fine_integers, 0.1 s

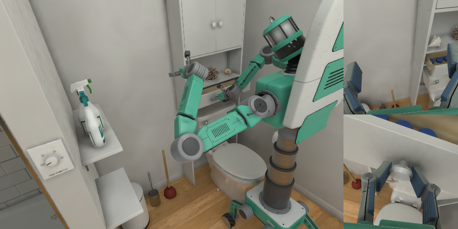R 571 52 998, 86 13 -50, 15 -99 0, 31. L 395 422 1338, 97 -19 -16, -16 -97 18, 116. Base. Camera -481 926 1602, 80 -38 -46, -48 -87 -11
57147,5249,99809,-26466,-2080,-15332,3095,39522,42204,133802,22250,-132,18546,11600,0,0,0

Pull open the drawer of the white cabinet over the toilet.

56865,5253,99753,-26497,-2105,-15266,1648,39513,42188,133777,22253,-141,18558,11600,-6,-1,0
